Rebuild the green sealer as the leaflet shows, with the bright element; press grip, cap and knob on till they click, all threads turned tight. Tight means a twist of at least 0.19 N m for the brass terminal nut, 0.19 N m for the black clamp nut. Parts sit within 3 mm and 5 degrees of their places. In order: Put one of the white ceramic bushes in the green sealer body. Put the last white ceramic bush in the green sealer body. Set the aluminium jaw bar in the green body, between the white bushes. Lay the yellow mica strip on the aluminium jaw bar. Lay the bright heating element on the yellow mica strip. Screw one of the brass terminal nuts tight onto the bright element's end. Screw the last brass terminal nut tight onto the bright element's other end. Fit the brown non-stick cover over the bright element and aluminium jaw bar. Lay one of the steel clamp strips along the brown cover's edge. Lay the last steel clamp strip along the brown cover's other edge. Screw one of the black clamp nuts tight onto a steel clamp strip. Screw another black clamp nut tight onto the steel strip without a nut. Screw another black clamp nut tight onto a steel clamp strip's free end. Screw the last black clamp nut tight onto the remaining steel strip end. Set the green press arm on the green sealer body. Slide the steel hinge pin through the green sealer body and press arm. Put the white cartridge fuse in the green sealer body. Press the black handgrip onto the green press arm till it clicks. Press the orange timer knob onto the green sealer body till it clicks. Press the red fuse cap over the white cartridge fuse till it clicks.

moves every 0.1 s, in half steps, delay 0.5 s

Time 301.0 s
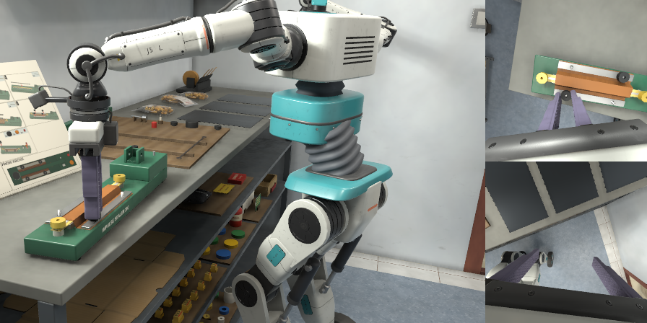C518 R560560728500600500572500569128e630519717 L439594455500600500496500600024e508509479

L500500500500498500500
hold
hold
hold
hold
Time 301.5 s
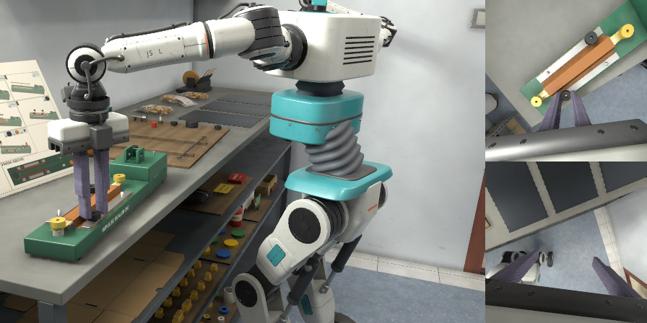C518 R560560728500600500572500569128e630519717 L439594455501600500566499575022e508512479

L500500500500538500500
L500500500500578500500
L500500500500596500500
L498500500502598500500
L500500500502600500500
L500500500500592500500
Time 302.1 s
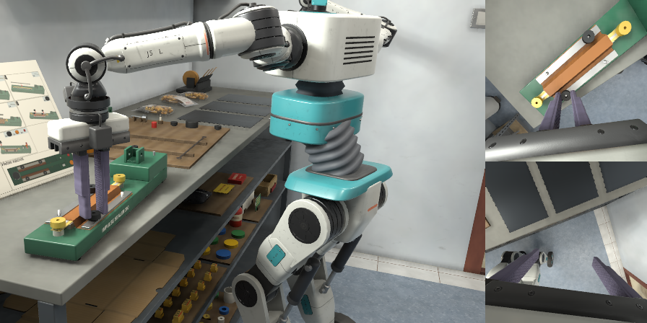C518 R560560728500600500572500569128e630519717 L439594455501600500569500572022e508512479

L500500500500558500500
hold
hold
hold
L500500500500502500511
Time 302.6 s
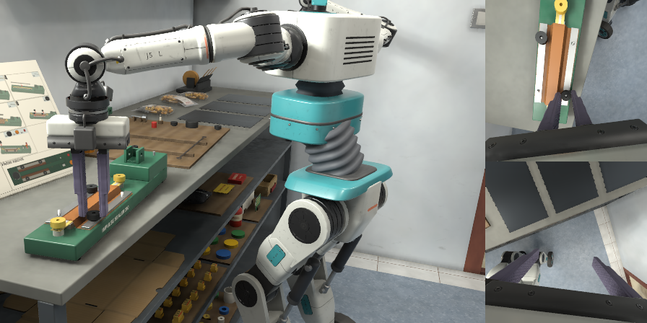C518 R560560728500600500572500569128e630519717 L439594455501600500600499499024e509514478

hold
hold
hold
L500490502500498500500
L499470504500494500500
L498456521500488500500
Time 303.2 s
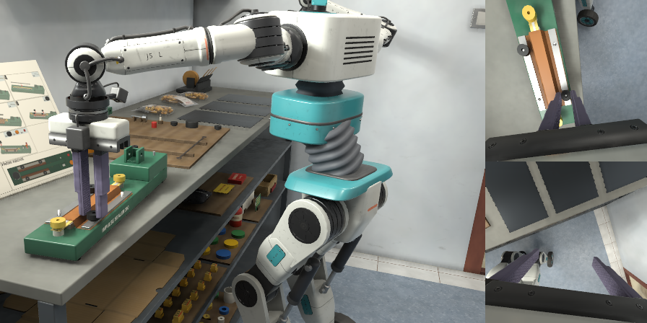C518 R560560728500600500572500569128e630519717 L439594455501600500597499474022e509515478

L497450546500482500500
L494452571500478500500
L493460589500476500500
L496470601502476500500
L497476605502478500500
